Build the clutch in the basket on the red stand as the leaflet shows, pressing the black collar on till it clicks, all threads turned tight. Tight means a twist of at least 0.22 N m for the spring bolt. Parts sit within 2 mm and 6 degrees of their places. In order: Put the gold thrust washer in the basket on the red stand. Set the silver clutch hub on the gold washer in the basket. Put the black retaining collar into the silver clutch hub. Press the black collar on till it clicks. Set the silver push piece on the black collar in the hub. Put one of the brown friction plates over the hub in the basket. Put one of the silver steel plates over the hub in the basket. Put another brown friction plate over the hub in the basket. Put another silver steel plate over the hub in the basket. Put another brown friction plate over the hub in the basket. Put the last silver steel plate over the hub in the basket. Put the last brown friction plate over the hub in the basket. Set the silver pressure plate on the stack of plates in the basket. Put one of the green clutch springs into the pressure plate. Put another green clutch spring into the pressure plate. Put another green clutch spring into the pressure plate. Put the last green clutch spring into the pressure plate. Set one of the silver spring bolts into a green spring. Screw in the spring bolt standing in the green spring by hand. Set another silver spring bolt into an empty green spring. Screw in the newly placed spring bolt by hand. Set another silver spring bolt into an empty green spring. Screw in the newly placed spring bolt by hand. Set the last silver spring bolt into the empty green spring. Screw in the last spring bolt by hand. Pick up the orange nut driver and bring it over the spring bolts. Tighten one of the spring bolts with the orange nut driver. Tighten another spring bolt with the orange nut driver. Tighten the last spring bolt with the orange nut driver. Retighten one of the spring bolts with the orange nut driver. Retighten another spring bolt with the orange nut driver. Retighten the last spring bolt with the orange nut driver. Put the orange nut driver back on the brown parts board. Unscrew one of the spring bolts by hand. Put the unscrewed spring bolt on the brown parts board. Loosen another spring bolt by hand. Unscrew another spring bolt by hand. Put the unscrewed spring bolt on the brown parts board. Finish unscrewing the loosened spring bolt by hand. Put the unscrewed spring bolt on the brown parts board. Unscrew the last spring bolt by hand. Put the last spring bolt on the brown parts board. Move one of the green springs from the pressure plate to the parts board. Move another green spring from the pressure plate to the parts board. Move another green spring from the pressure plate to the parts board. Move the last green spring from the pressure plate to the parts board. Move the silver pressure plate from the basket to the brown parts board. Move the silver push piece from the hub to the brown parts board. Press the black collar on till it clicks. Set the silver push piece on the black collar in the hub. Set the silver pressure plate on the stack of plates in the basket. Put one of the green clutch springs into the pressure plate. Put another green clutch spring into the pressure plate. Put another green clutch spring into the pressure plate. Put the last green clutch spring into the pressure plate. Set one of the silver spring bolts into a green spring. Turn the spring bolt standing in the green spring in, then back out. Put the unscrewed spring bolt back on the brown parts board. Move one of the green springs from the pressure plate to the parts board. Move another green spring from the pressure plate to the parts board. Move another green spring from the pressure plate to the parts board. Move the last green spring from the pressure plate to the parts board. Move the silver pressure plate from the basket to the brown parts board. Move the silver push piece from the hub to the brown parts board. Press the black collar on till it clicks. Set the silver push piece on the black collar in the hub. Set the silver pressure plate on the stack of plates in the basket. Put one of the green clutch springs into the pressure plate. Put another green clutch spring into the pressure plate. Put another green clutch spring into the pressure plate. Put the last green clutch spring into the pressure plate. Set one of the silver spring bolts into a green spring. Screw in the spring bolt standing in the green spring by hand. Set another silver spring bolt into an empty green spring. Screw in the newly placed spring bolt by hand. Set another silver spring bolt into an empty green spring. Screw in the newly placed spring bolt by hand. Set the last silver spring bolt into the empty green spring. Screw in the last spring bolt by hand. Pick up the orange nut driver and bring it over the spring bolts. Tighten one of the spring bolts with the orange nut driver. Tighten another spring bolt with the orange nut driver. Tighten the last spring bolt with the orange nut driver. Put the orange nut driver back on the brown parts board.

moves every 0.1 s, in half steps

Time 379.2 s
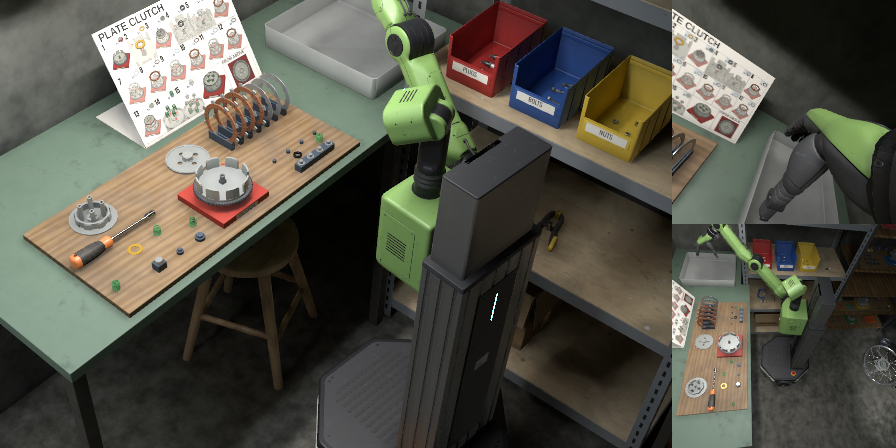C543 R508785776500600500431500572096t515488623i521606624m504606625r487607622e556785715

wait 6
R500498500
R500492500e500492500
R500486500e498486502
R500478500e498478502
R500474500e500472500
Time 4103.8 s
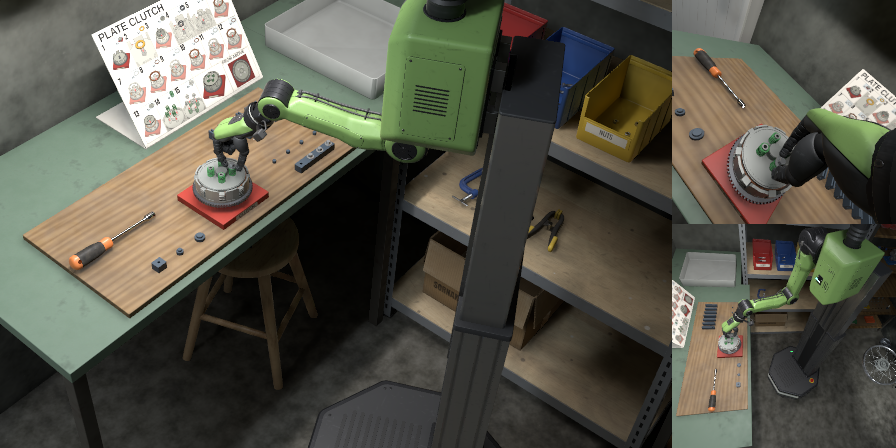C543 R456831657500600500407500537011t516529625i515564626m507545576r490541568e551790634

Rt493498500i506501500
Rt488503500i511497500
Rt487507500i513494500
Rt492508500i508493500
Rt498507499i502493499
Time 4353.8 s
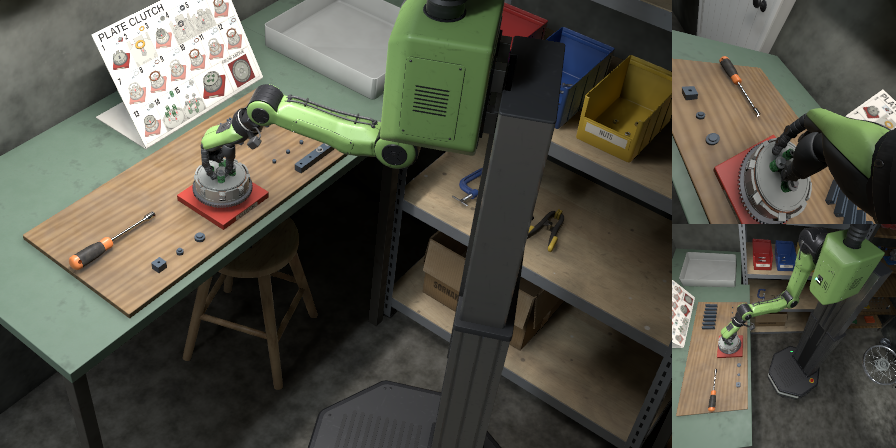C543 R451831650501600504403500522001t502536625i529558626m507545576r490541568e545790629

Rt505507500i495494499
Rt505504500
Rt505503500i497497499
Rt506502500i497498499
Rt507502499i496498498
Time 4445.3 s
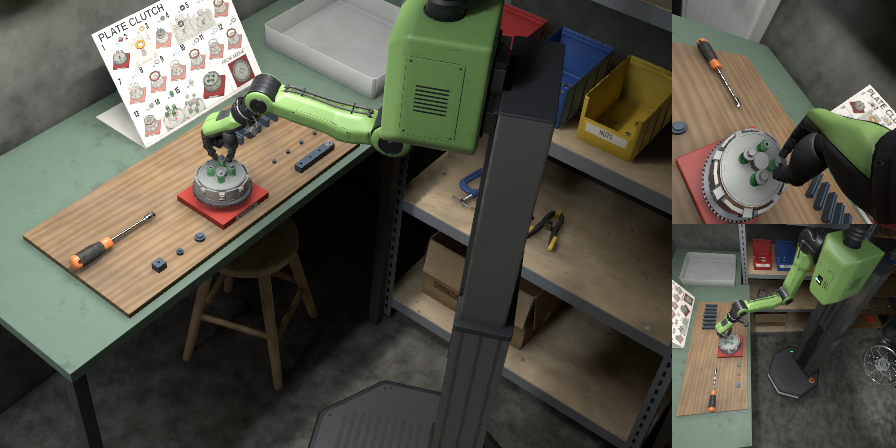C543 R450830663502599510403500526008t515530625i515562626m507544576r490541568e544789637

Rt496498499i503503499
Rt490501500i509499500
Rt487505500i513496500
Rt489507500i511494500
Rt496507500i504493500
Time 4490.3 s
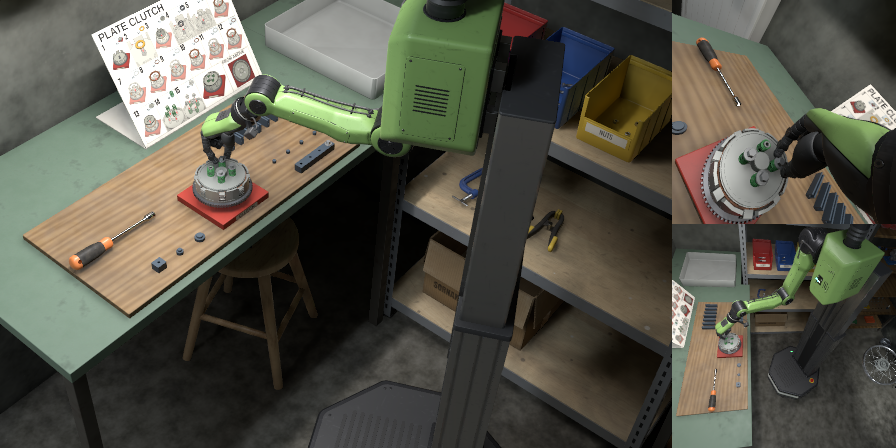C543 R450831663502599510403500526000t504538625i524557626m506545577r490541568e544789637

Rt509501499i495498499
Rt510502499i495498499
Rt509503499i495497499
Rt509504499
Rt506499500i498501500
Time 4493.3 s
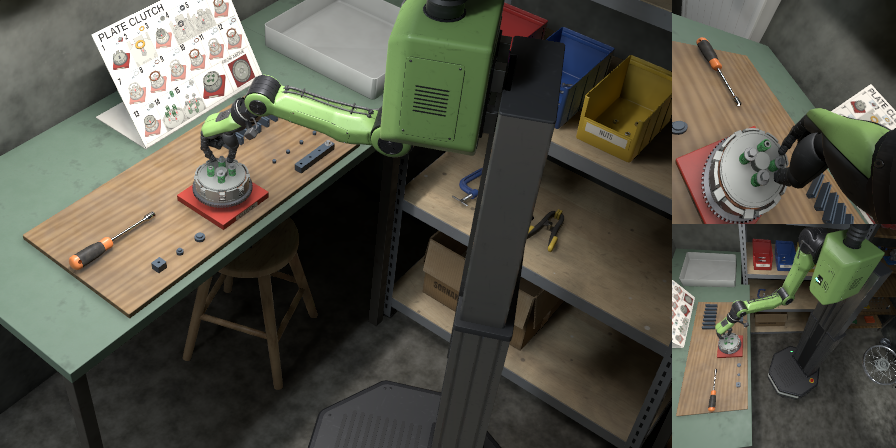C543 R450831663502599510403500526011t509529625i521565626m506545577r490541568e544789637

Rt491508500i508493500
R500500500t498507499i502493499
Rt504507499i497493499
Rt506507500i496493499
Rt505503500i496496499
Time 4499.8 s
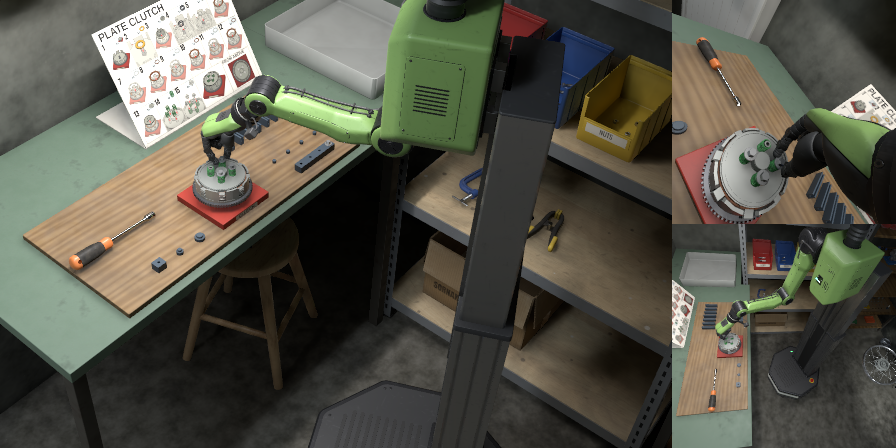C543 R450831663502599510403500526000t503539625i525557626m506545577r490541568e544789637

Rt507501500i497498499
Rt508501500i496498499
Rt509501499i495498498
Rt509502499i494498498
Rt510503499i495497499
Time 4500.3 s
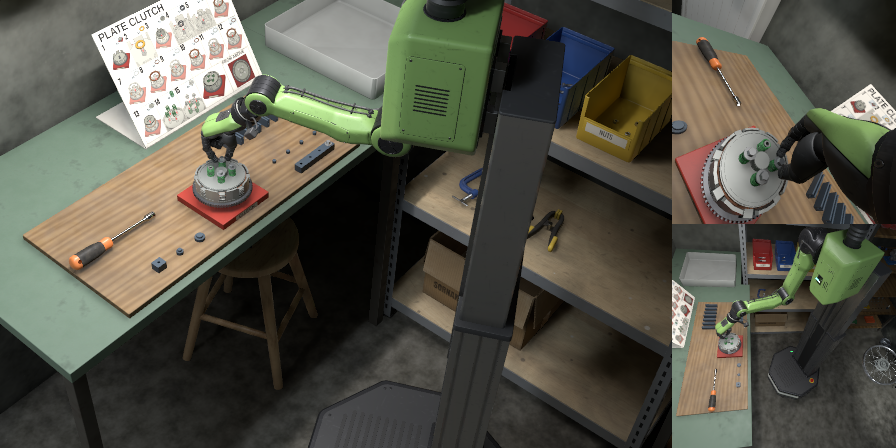C543 R450831663502599510403500526003t508534625i519560625m506545577r490541568e544789637

Rt509504499
Rt506499500i498501500
Rt504496500i499504500
Rt503496500i499505500
Rt498497500i502504500
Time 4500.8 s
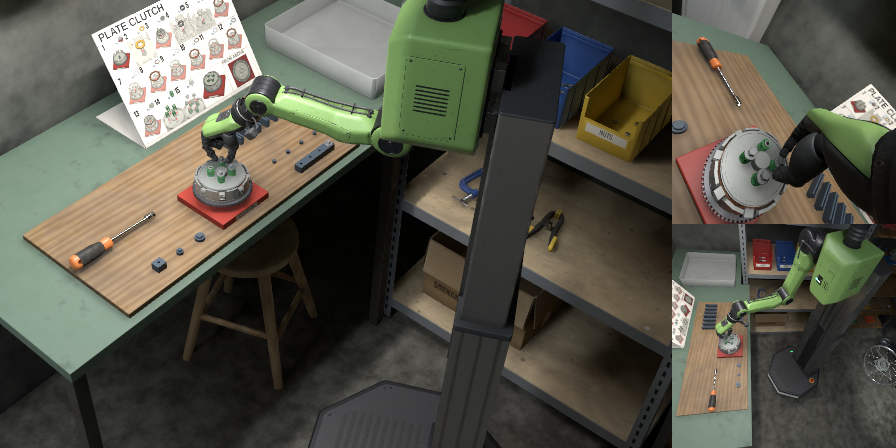C543 R450831663502599510403500526010t515529625i515564626m506545577r490541568e544789637

Rt492500500i508501500
Rt487504500i512496500
Rt488507500i512493500
Rt493508500i506493500
Rt501508499i500493499
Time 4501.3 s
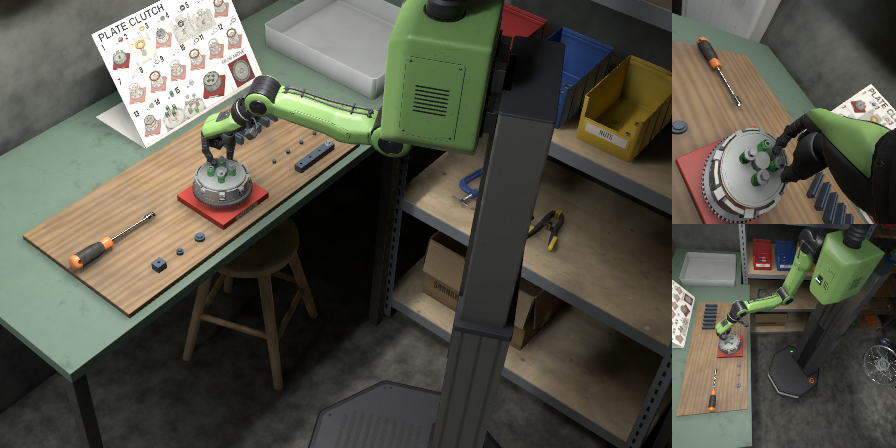C543 R450831663502599510403500526003t501534625i530560626m506545577r490541568e544789637

Rt505508499i495493498
Rt506506500i495494499
Rt505502500i497497499
Ri498497499
Rt505502500
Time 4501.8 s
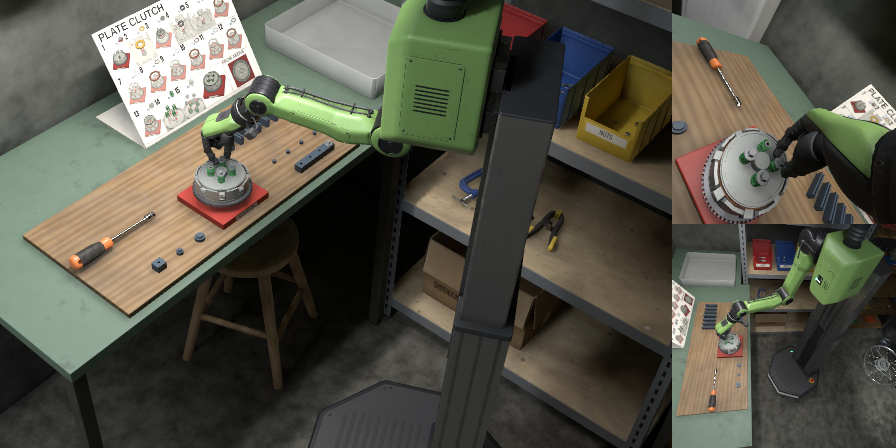C543 R450831663502599510403500526000t503538625i526556626m506545577r490541568e544789637

Ri498498499
Rt506502500
Ri497498499
Rt506502500
Ri497497499
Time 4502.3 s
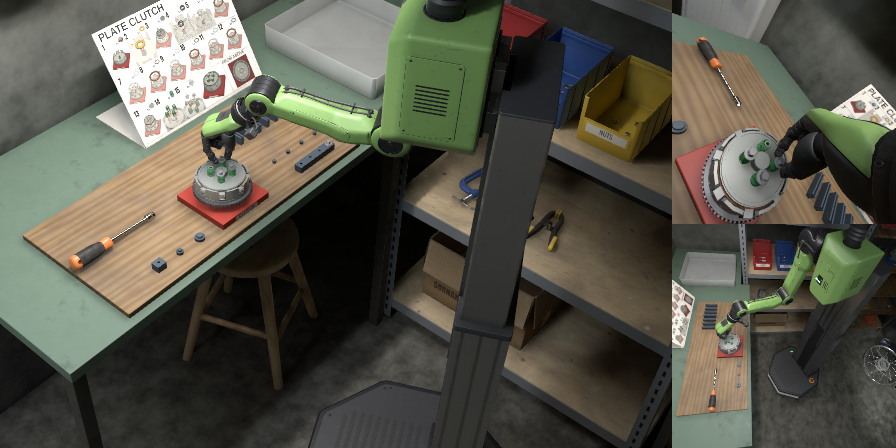C543 R450831663502599510403500526000t505537625i523558626m506545577r490541568e544789637

hold
Rt501497500i501502500
Rt499495500i503504500
hold
Rt497498500i503501500
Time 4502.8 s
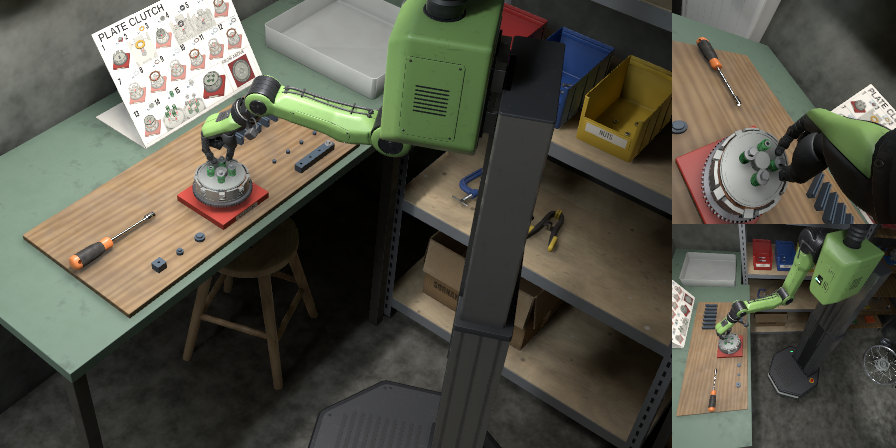C543 R450831663502599510403500526006t505532625i525562626m506545577r490541568e544789637

Rt496502500i504498500
Rt496504500i505497500
Rt498505500i503496500
Rt501505499i499496499
Rt505506500i496494499
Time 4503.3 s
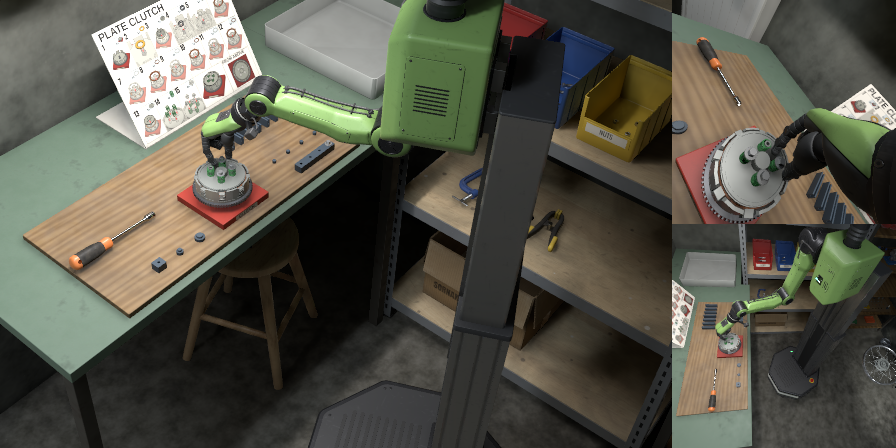C543 R450831663502599510403500526000t501537625i529558626m506545577r490541568e544789637

Rt506506500i495494499
Rt506503500i497496499
hold
Rt505502500i498497499
hold
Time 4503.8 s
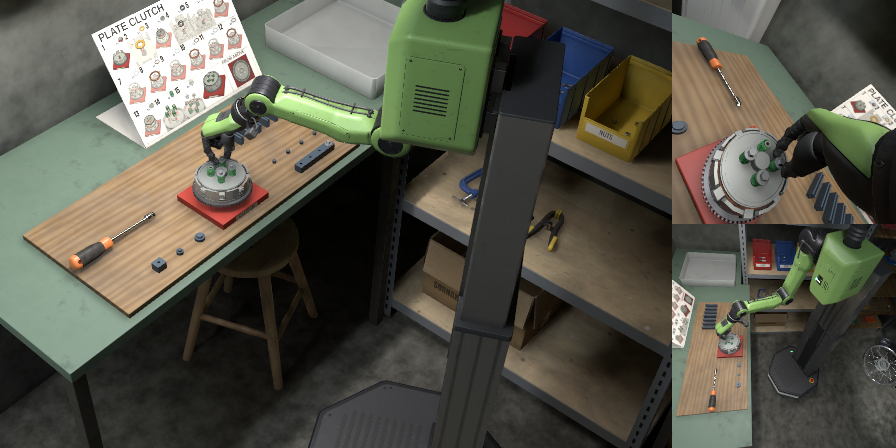C543 R450831663502599510403500526000t504538625i526557626m506545577r490541568e544789637

Ri498497499
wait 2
Rt505502500i498497499
hold
Rt503503500i499497499
Rt500499500i501500499
Rt498497500i504503500
Rt498496500i503504500
Rt501495500i499505500
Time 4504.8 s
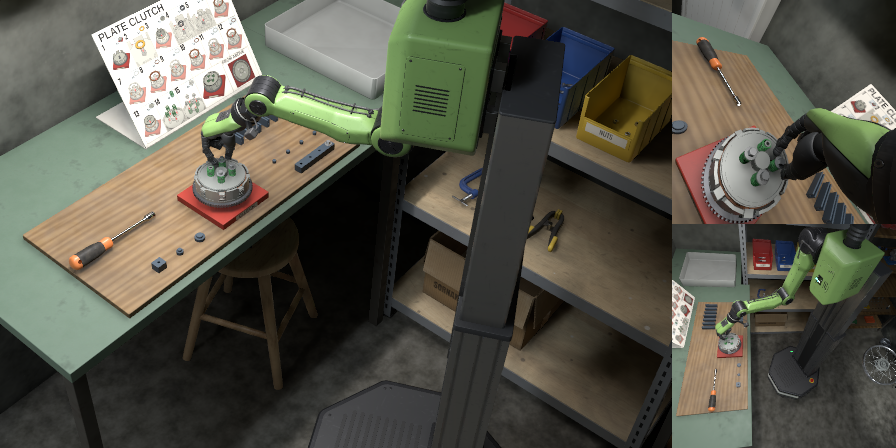C543 R450831663502599510403500526002t502535625i528560626m506545577r490541568e544789637

Rt506494500i494505500
Rt510494500i490505500
Rt501500500i499500500
Rt501500500i499500500m500500499
Rt505498500i496501500m500499497r500499499
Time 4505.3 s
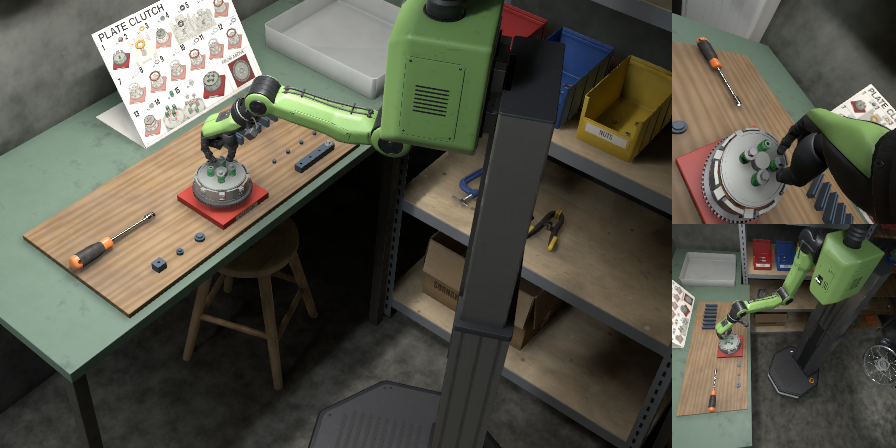C543 R450831663502599510403500526009t508531625i522564626m506545577r490541568e544789637

Rt507497499r500499498
hold
Rt502507500i498495500
Rt501505500i499494500
Rt500505500i500493499
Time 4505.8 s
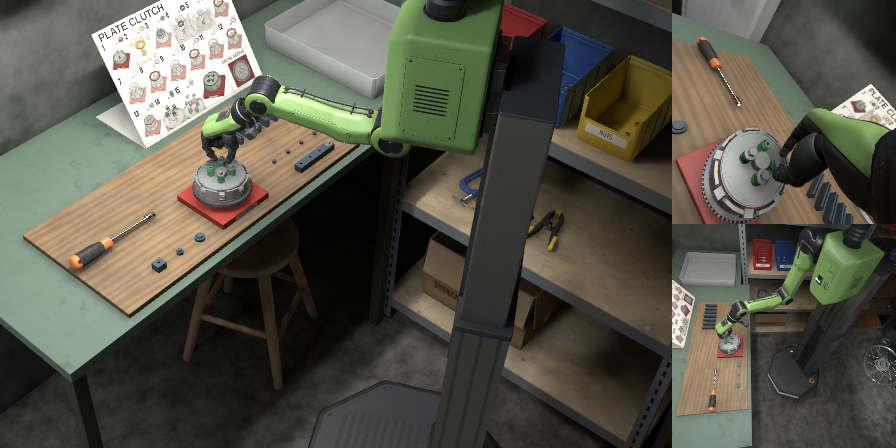C543 R450831663502599510403500526007t515531625i515562626m506544574r490540566e544789637

Rt500500499i501493499
Rt501506498i501494498m500500499
Rt501507498m500500497r500500497
hold
Rm500500497r500500497
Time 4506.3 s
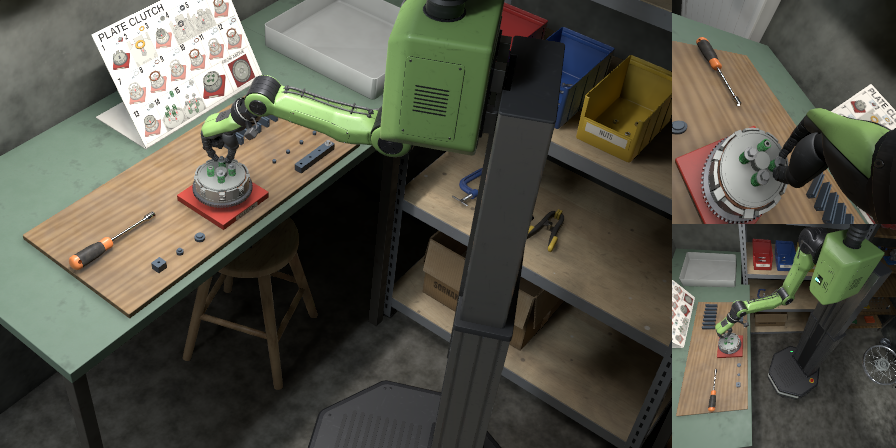C543 R450831663502599510403500526006t515531624i516560626m506544572r490540564e544789637

Rt501506499m500500497r500501498
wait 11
Rt500504499i500496499m500500501r500500501
Rt500497500i500503500m500500502r500500502
Rt500495500i501505500m500500503r500500503
Rt496496500i504504500m500500503r500500503
Rt491500500i509500500m500500503
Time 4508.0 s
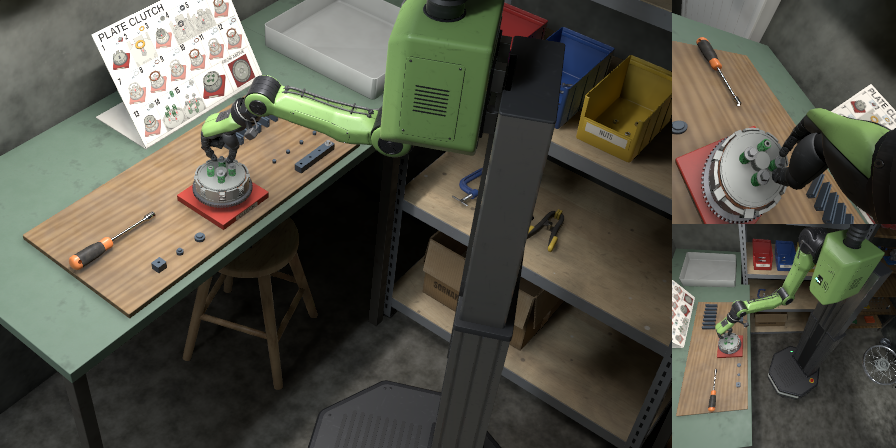C543 R450831663502599510403500526012t514528625i517565626m506544572r490541565e544789637

Rt487505500i511495500r500500502
Rt489507500i510493500m500501502
Rt495507500i504494500r500500502
Rt502507500i499494499
Rt506507500i496493499m500500501
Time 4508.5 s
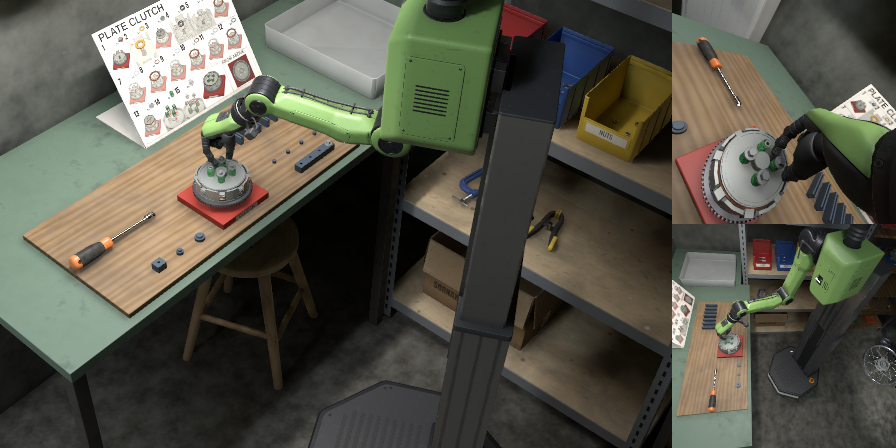C543 R450831663502599510403500526001t501535625i529557626m506545575r490541567e544789637

Rt507505500i496495499
hold
Rt504502500i497497499m500500501r500500501
Rt505502499
Ri497497498
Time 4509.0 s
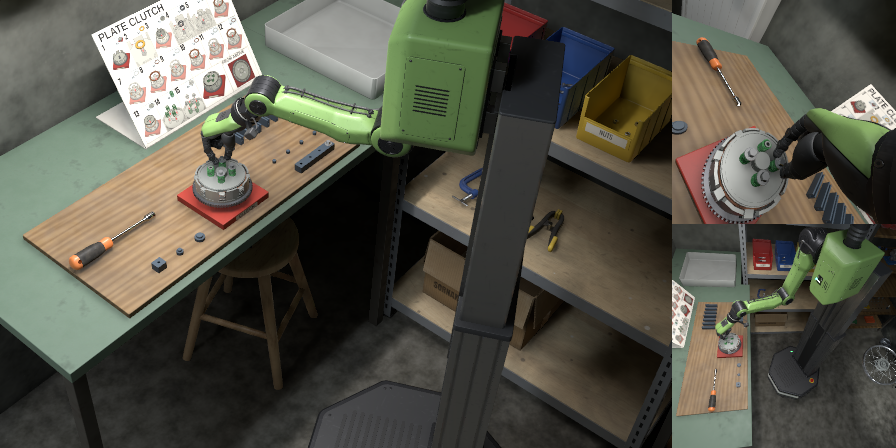C543 R450831663502599510403500526000t505536625i525557626m506545576r490541568e544789637

Rt506502499i497497498
Ri496497498
Rt506502500
Rt506502500i497497499
Rt503498500i499501500
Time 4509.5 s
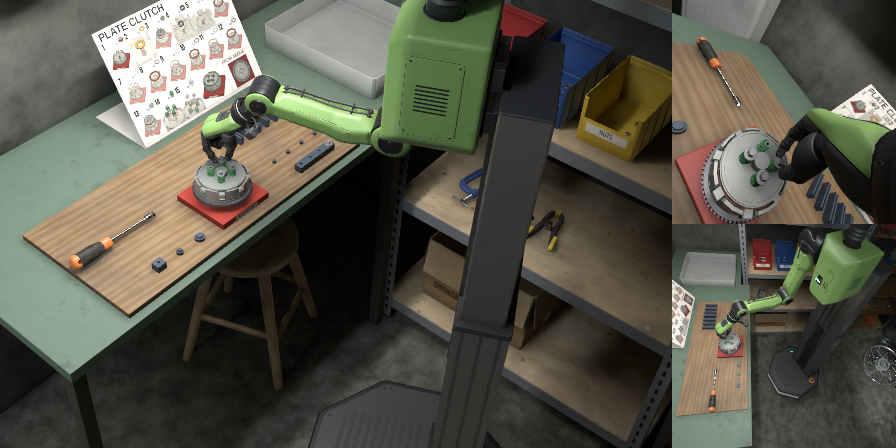C543 R450831663502599510403500526002t507534625i521559626m506545576r490541569e544789637

Rt501496500i501503500
Rt500495500i502504500
Rt499496500i503503500
Rt496499500i504500500
Rt494503500i506497500
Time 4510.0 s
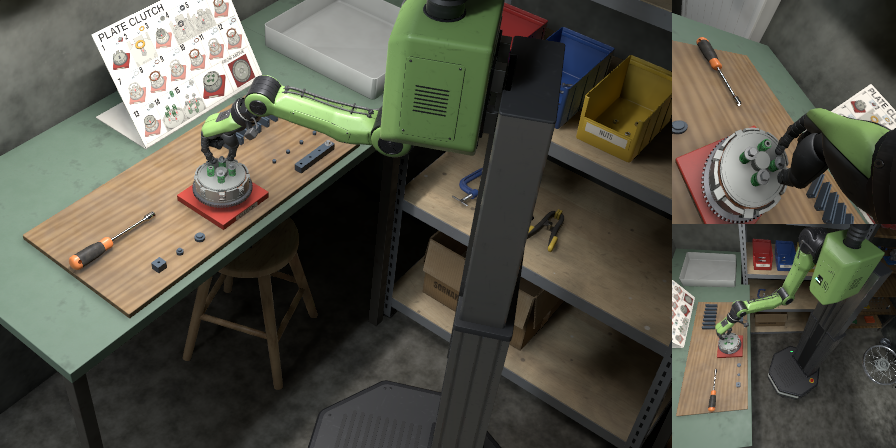C543 R450831663502599510403500526009t505529624i525562626m506545576r490541569e544789637

Rt494505500i506496500
Rt497506500i503495500
Rt501506500i499495499
Rt505506500i496494499
Rt506506500i495494499
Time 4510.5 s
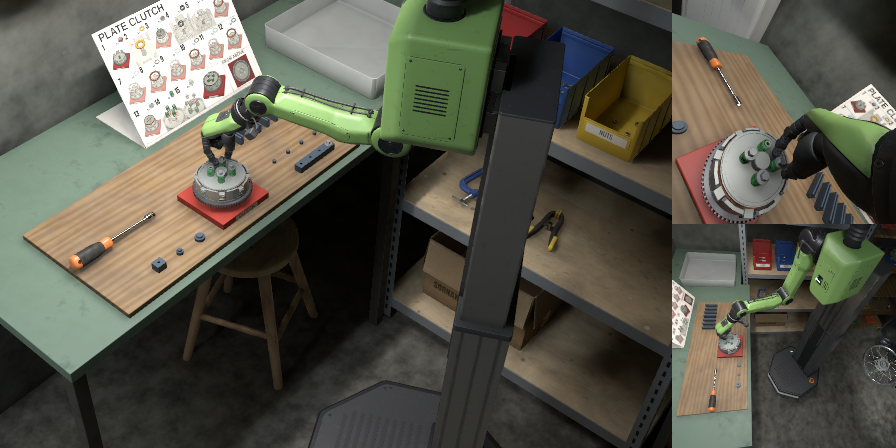C543 R450831663502599510403500526000t503538625i527556625m506545576r490541569e544789637

Rt505503500i496496499
hold
Ri498497499
Rt505502500
hold
hold
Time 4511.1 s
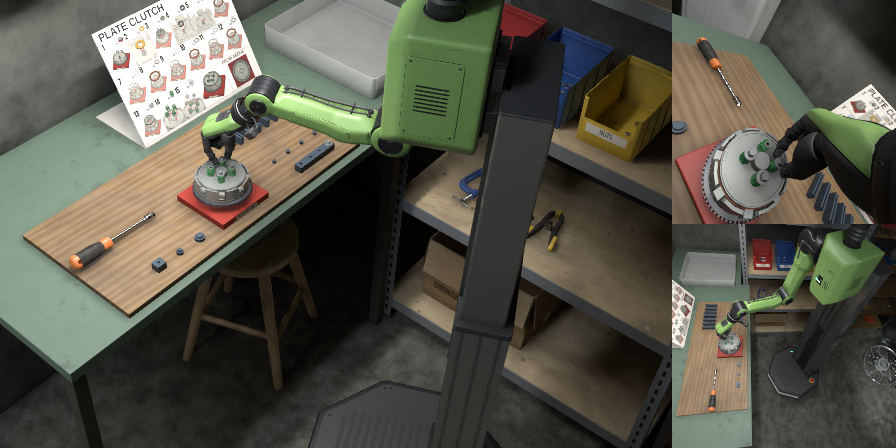C543 R450831663502599510403500526000t504537625i525557626m506545576r490541569e544789637

Rt505502500i498497499
hold
hold
Rt500498500i501501499
Rt498496500i503503499
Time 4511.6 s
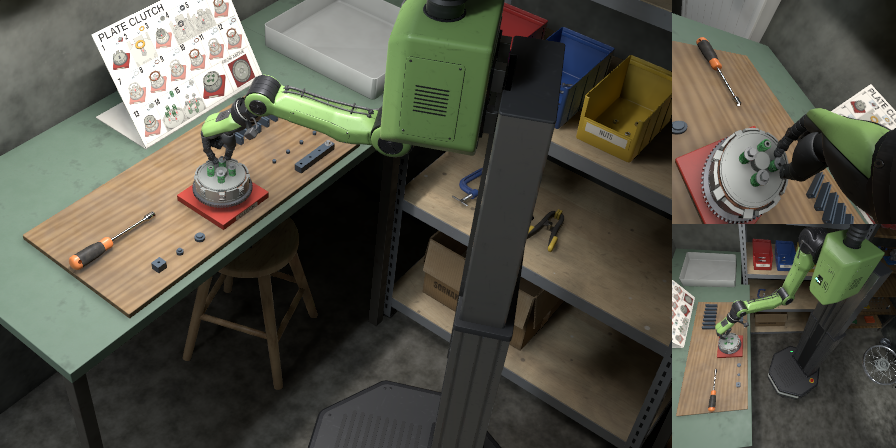C543 R450831663502599510403500526001t504535625i525558626m506545576r490541569e544789637

Rt497496500
Rt497498500i503502500
Rt497500500i502500500
Rt498502500i503498500
Rt499503500i501497500
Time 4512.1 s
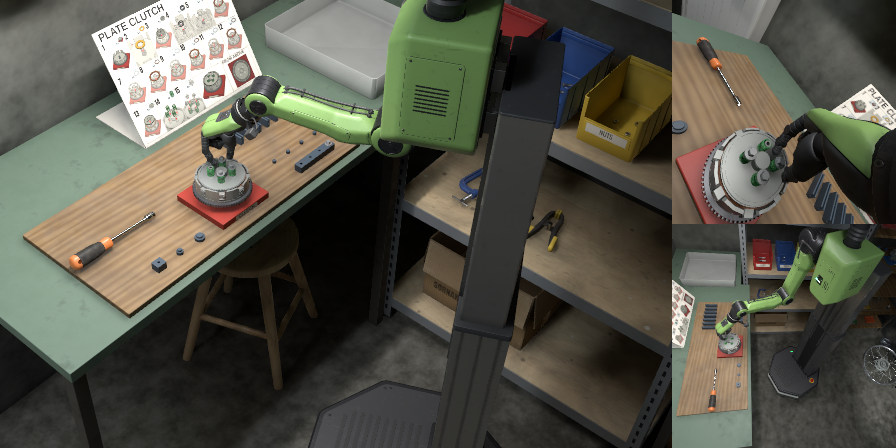C543 R450831663502599510403500526003t500533625i530559625m506545576r490541569e544789637

Rt501504500i499497500
Rt504505500i496495500
Rt506506500i495494499
Rt506503500
Ri498496499
hold
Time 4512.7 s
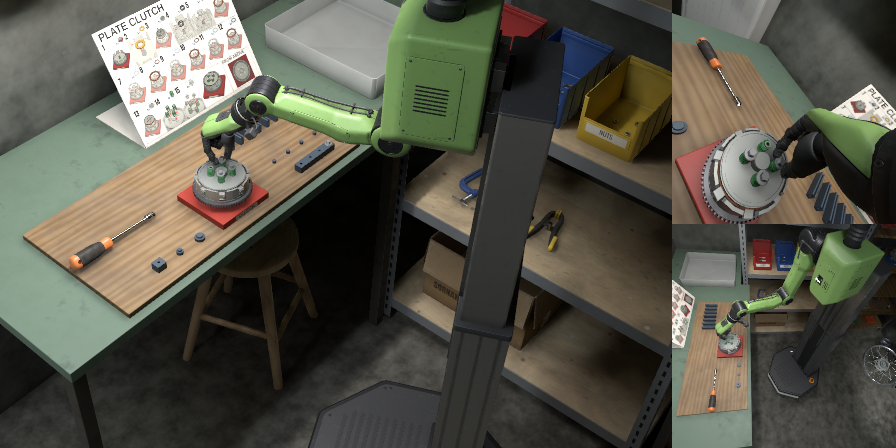C543 R450831663502599510403500526000t504537625i526556626m506545576r490541569e544789637

hold
hold
Rt504502500
Ri498497499
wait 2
Rt503503499i499496498
Rt500501500i501498499
Rt497497500i503502499
Rt497496500i503503500
Rt500494500i500505500
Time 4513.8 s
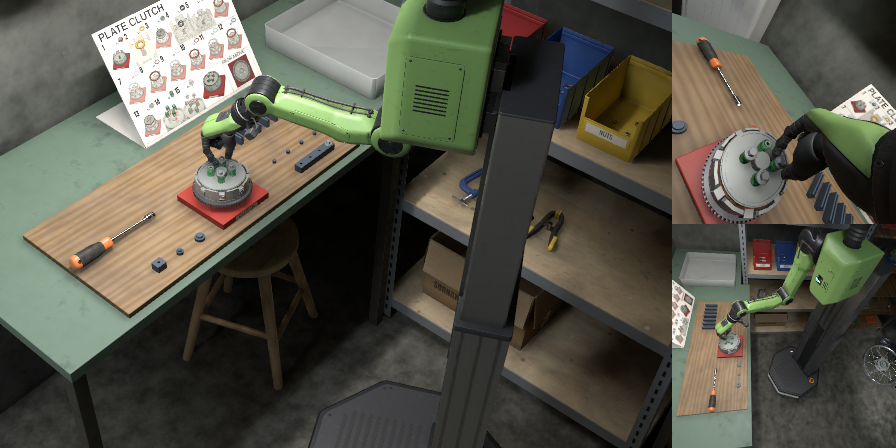C543 R450831663502599510403500526001t502535625i528558625m506545576r490541569e544789637

Rt506493500i495506500
Rt511493500i490506500
Rt511495500i489504500
Rt499501500i500500501
Rt503500500i497501500m500499498r500499498
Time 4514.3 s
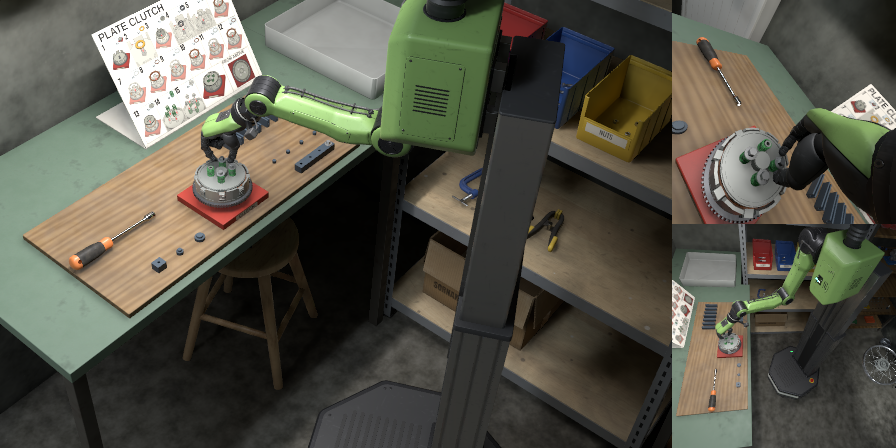C543 R450831663502599510403500526012t512527625i518565626m506545576r490541569e544789637

Rt503500500i497501500
hold
Rt502506500i498497500r500500499
Ri500494500
Rt500506500i500493500
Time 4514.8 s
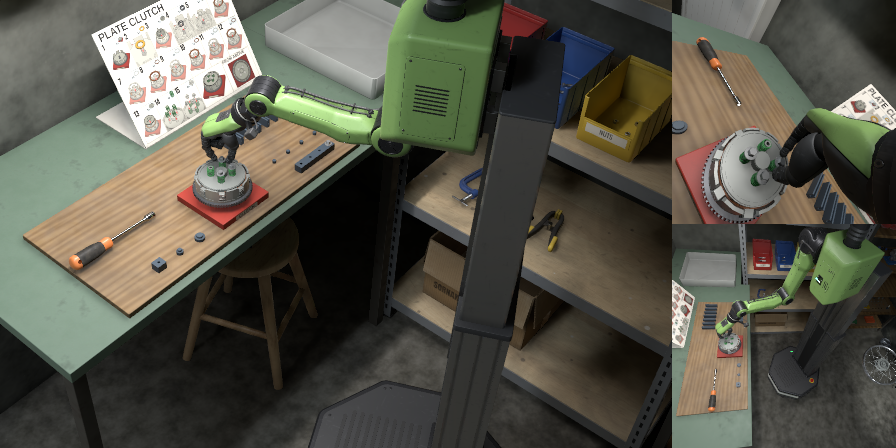C543 R450831663502599510403500526008t515531625i516563626m506544575r490540566e544789637

Rt500500499i500493499
Rt500505499i500496499
Rt501508498i501495498m500500497r500500498
Rr500500497
Rt501507498m500500497r500500497
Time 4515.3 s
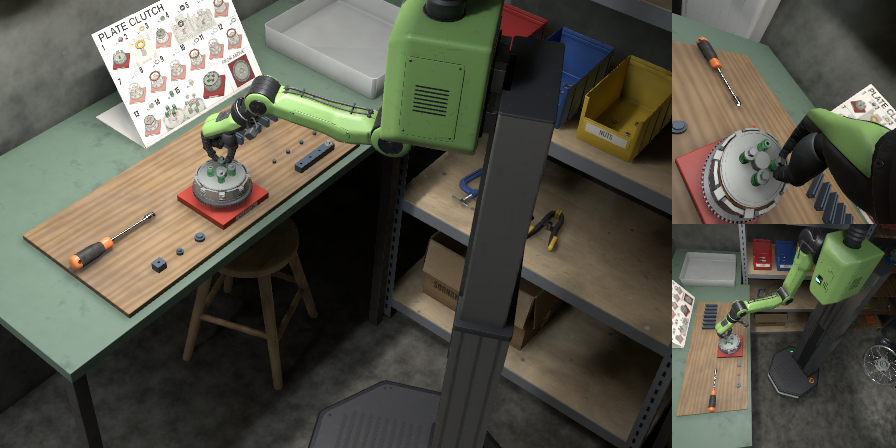C543 R450831663502599510403500526005t514532625i516561626m506544572r490540564e544789637

Rm500500497r500500497
Rm500500497
hold
hold
hold
Rm500500499r500501499
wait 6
Rt500502499i500498499m500500501r500500501
Rt500496500i500504500m500500502r500500502
Rt499496500i501505500m500500503r500500503
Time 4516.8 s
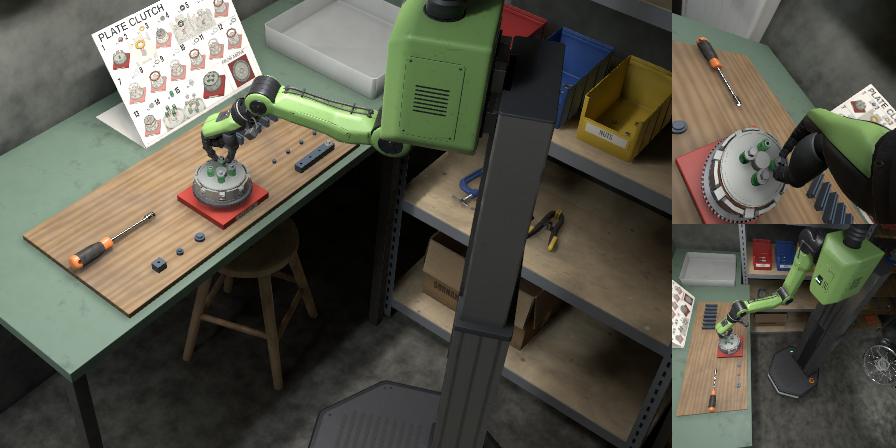C543 R450831663502599510403500526007t514531624i515562625m507544569r490541562e544789637

Rt495497500i506503500m500500503r500500503
Rt490502500i510499500m500500503
Rt487506500i511494500r500500502
Rt491507500i508493500m500500502
Rt497507500i502493500r500500502
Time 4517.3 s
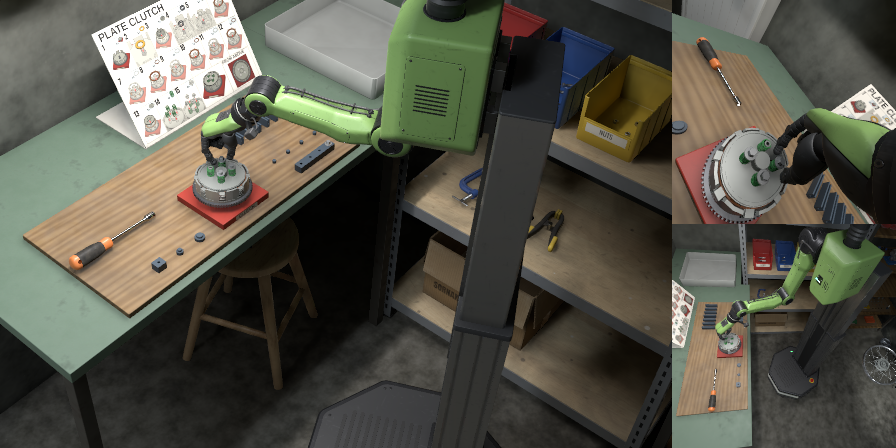C543 R450831663502599510403500526004t501533625i528560626m507544573r490541565e544789637

Rt503507500i497494499
Rt506507500i496493499m500501501
Rt506504500i497496499
Rt505502500i497497499
Rt505501499i496497498r500500501
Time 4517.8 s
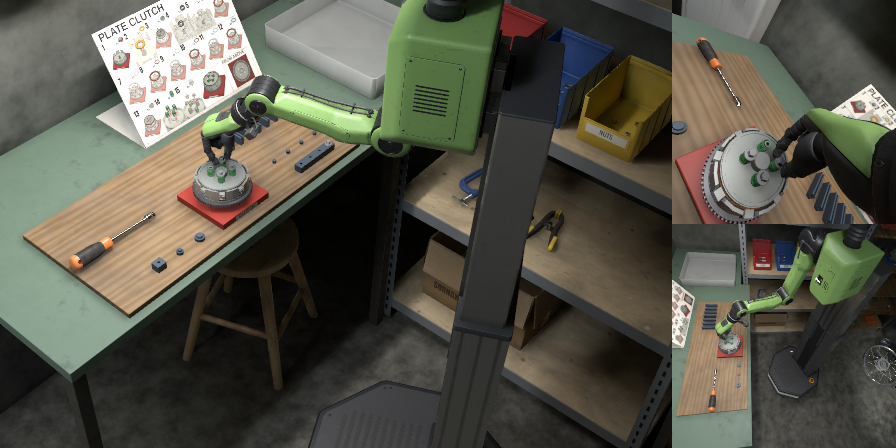C543 R450831663502599510403500526000t504538625i526556626m507545575r490541567e544789637

Rt507501499i496498498m500500501
Rt508501499i496498498
Rt509501500i495498499
Rt509502499i494497499
Rt509503499
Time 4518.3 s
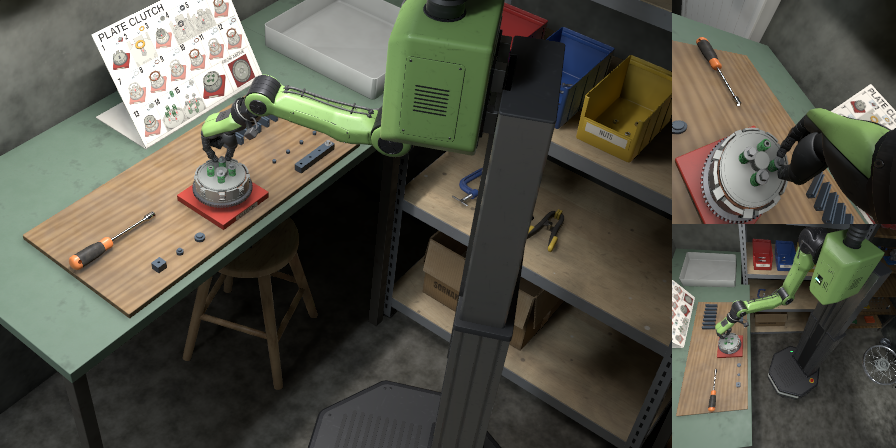C543 R450831663502599510403500526003t509534624i519560626m507545576r490541567e544789637

Rt508504499
Rt505498500i498501500
Rt504496500i499504500
Rt503495500i499505500
Rt498497500i503504500
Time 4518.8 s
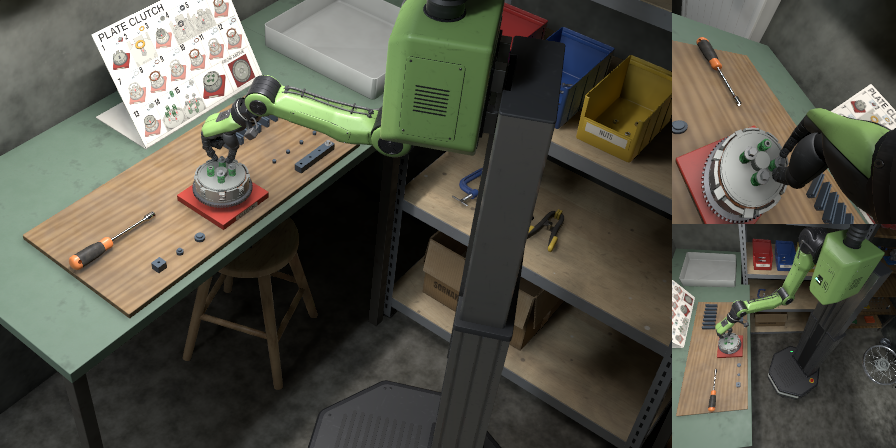C543 R450831663502599510403500526010t515529625i515563626m507545576r490541567e544789637

Rt491500500i508500500
Rt487504500i512496500
Rt488507500i511493500
Rt494508500i506493500
Rt501508500i500493499
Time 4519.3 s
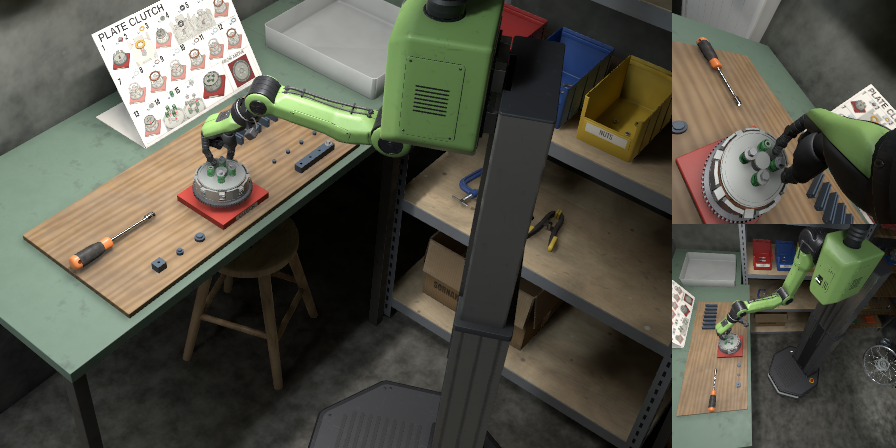C543 R450831663502599510403500526003t501533625i529559626m507545576r490541567e544789637

Rt505507500i495493499
Rt506504500
Rt505502500
Rt505502500i497497499
Rt506501499i496498498
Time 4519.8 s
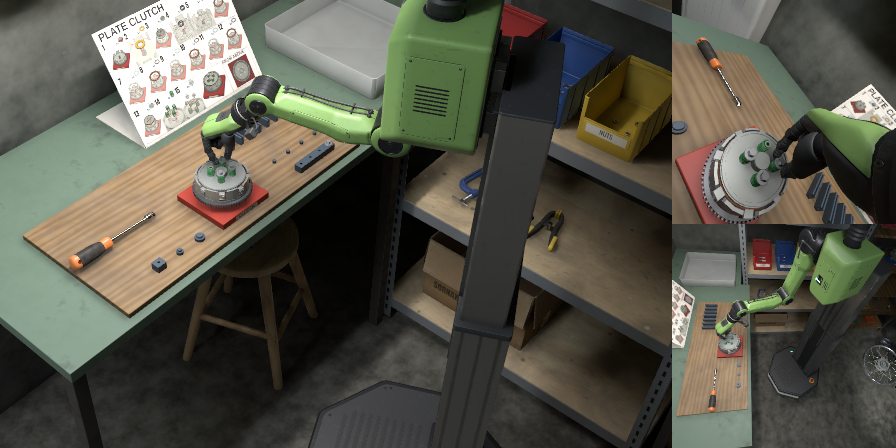C543 R450831663502599510403500526000t504537625i525556626m507545576r490541567e544789637

Rt507501499i495498498
Rt509501499i495498498
Rt509502499i495497498
Rt509503499i495497499
Rt508504499
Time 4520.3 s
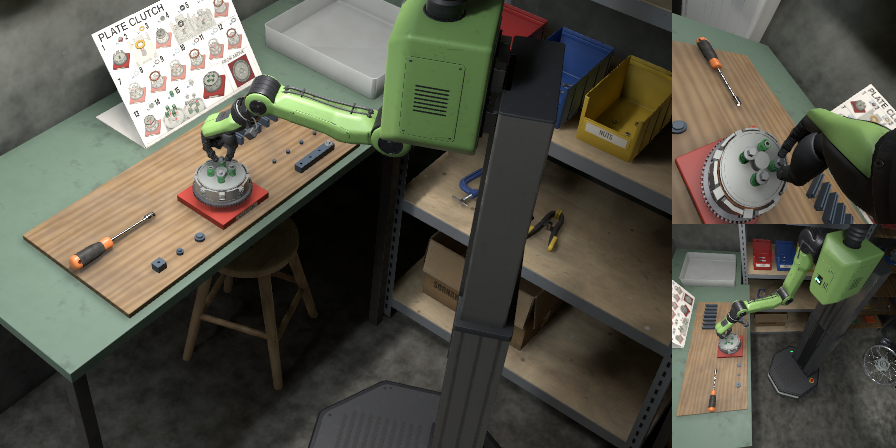C543 R450831663502599510403500526004t510533624i517560626m507545576r490541567e544789637

Rt506499500i498501500
Rt504497500i499503500
Rt503495500i499505500
Rt500496500i501504500
Rt494499500i506502500
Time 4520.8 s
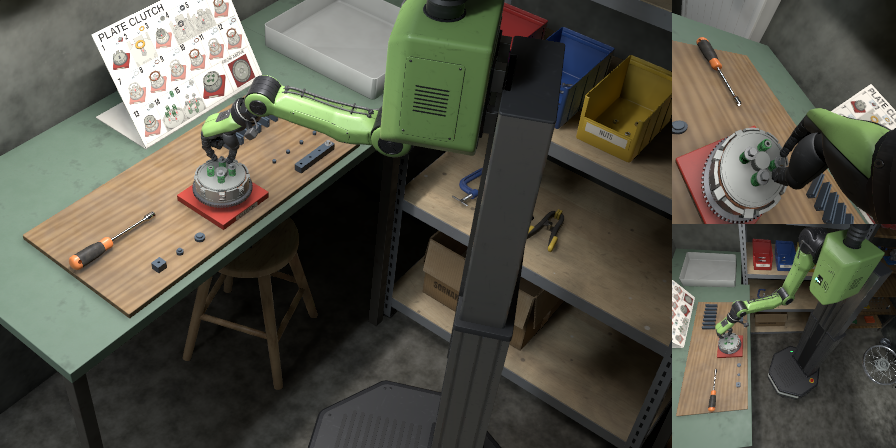C543 R450831663502599510403500526012t515528625i515565626m507545576r490541567e544789637

Rt488503500i511497500
Rt486507500i512494500
Rt491508500i508493500
Rt499507499i502493499
Rt504507500i497493499
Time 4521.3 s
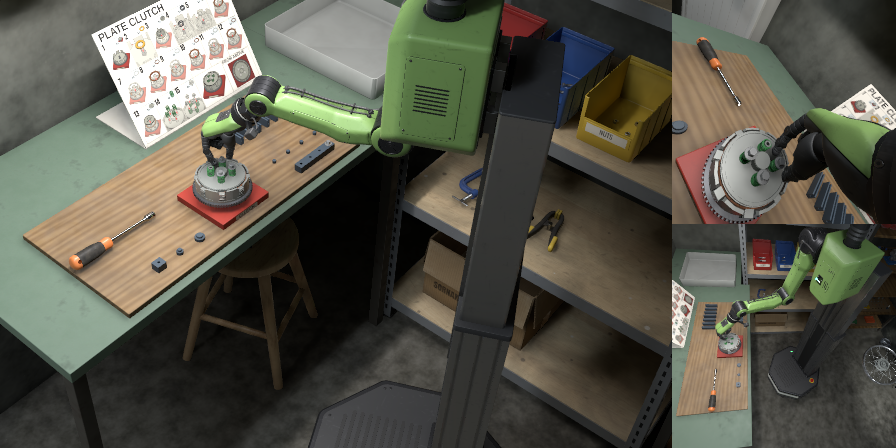C543 R450831663502599510403500526001t501535625i529558626m507545576r490541567e544789637

Rt506506500i495493499
Rt505503500i496496499
Rt505502500i497497499
Rt506501499i497498498
Rt507501499i496498498
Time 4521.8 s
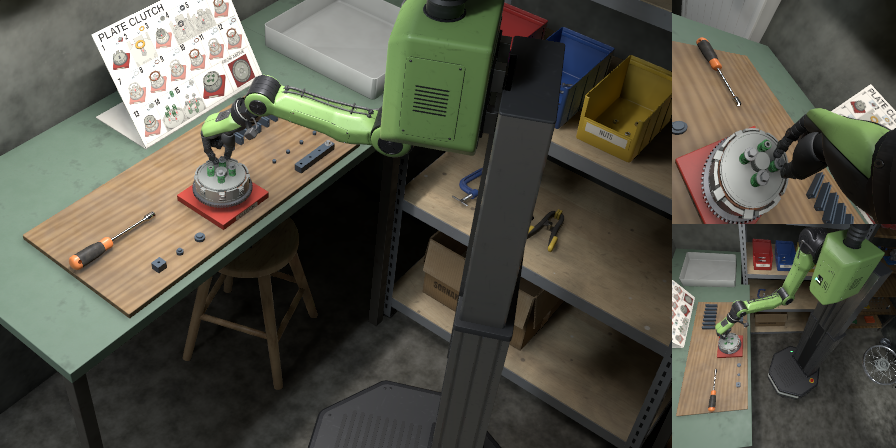C543 R450831663502599510403500526000t504537625i525557626m507545576r490541567e544789637

Rt508501499i495498498
Rt509501500i495498499
Rt509502499i495497499
Rt509503499i496496499
Rt508504499
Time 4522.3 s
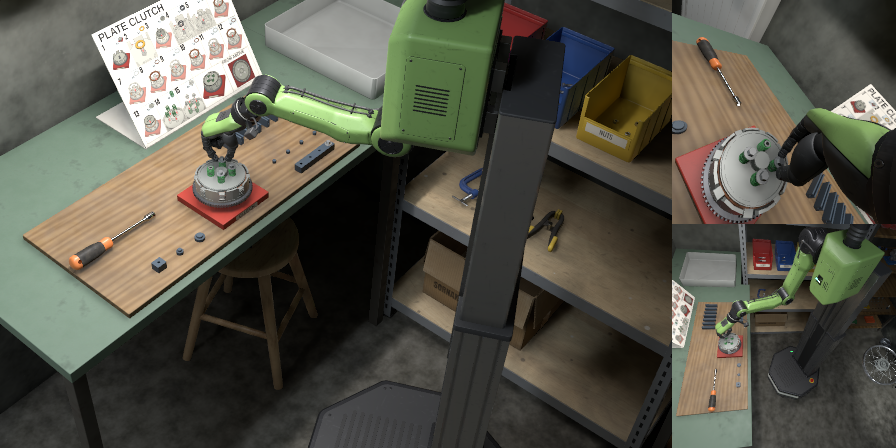C543 R450831663502599510403500526004t511533624i517560626m507545576r490541567e544789637

Rt505498500i499502500
Rt503495500i499505500
Rt502495500
Rt496497500i503503500
Rt490501500i509499500
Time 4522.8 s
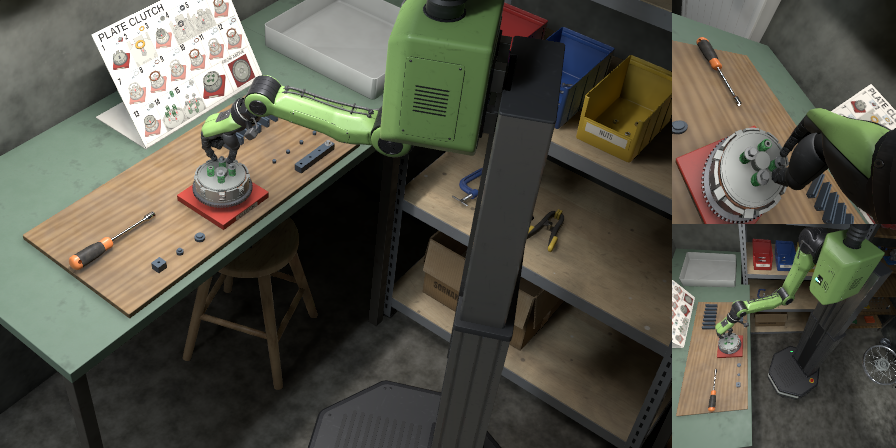C543 R450831663502599510403500526012t514528624i516565626m507545576r490541567e544789637

Rt487505500i513495500
Rt489507500i511494500
Rt495508500i504493499
Rt502508500i499493499
Rt506508500i496493499
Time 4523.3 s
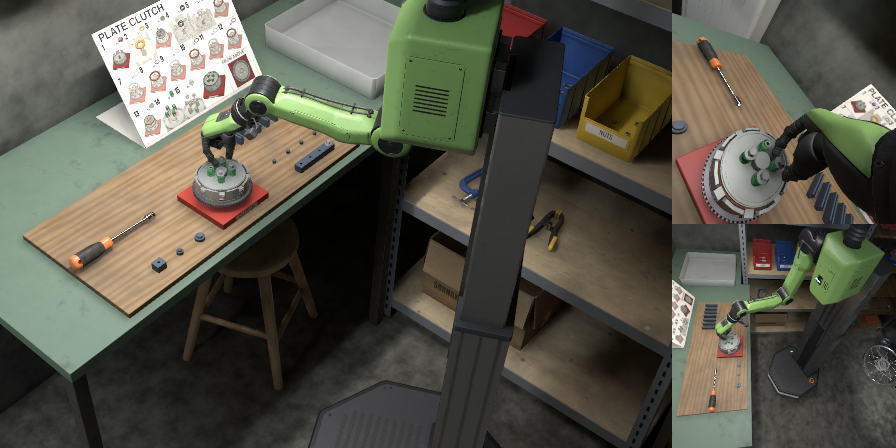C543 R450831663502599510403500526000t501536625i528556625m507545576r490541567e544789637

Rt506504500i496496499
Rt505502500
Rt505501500i496498499
Rt506501499i496498499
Rt507501499i495498499
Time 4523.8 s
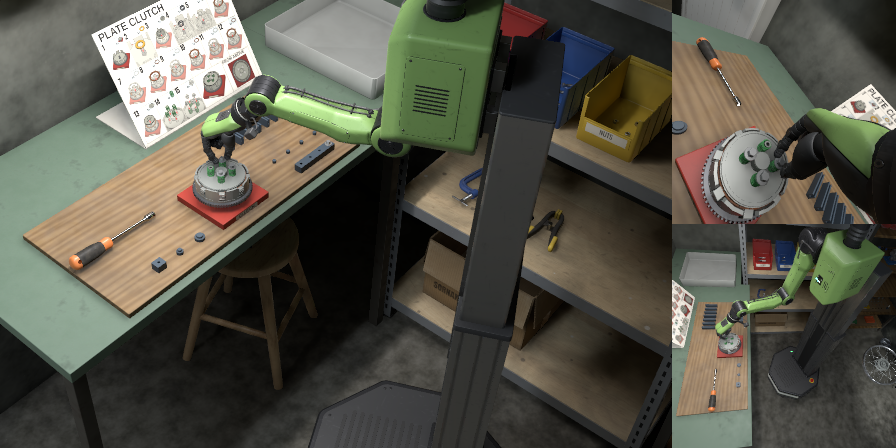C543 R450831663502599510403500526000t505537625i524557626m507545576r490541567e544789637

Rt509501499i495498499
Rt509502499i495497498
Rt509503499i495496498
Rt508503499
Rt506498500i498501500
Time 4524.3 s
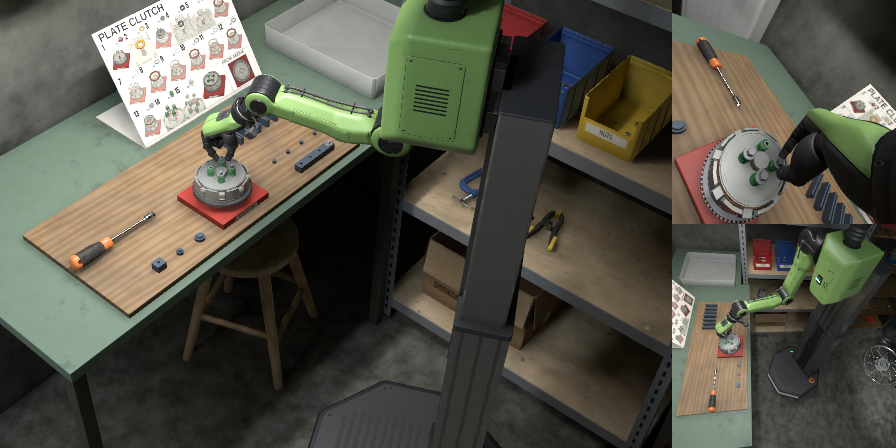C543 R450831663502599510403500526003t511534624i516559625m507545576r490541567e544789637

Rt505495500i499504500
Rt503494500i499506500
Rt499496500i501504500
Rt493499500i507501500
Rt488504500i512497500
